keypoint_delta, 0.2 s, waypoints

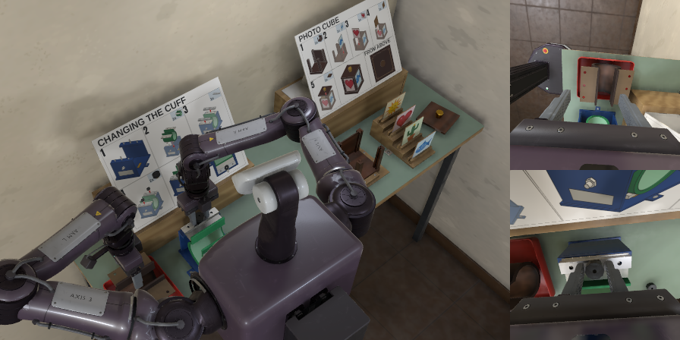R -134 1430 1005, 0 100 0, 79 0 62, 36. L -290 1311 752, 0 100 0, -63 0 78, 80. Base. Camera 1572, 2 77 64, 100 -2 0

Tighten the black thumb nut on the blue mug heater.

R500500499510499491487499513 L500500500 B500500500
